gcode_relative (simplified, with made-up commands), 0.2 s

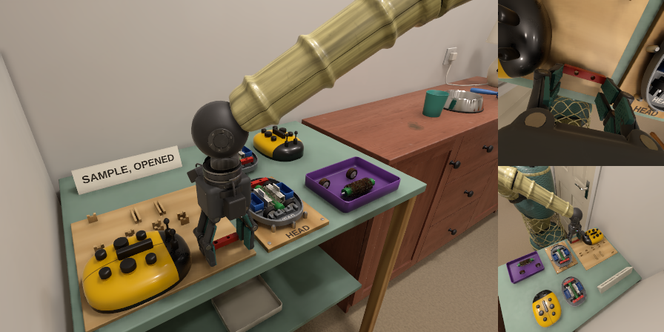R 672 -88 837, 0 1 -100, -22 -98 0, 67. Camera 336 172 1244, 63 -60 -49, -69 -72 -1

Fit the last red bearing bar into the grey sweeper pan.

G91 G1 X-2.0 Y-10.7 Z29.6 A0.0 B0.0 C0.0 S55.9
